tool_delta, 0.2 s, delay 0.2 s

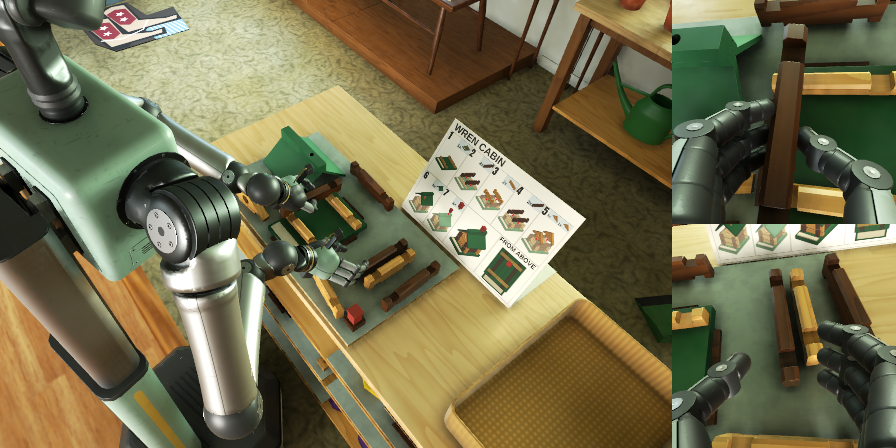R 55 1062 708, 67 62 41, 53 -2 -85, 55, tips 0 -37 145, 23 36 147, 0 36 146, -23 36 146. L -55 1079 922, 41 74 53, 60 22 -77, 16, tips 0 17 144, 23 -17 146, 0 -17 146, -23 -17 146. Base. Camera 1181, 2 79 61, 100 -2 0

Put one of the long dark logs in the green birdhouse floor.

R499507502498499496501t500499500i500500500m500501500r500501500 L496504505503499498485t500478490i500511496m500512496r500512496 B500500500
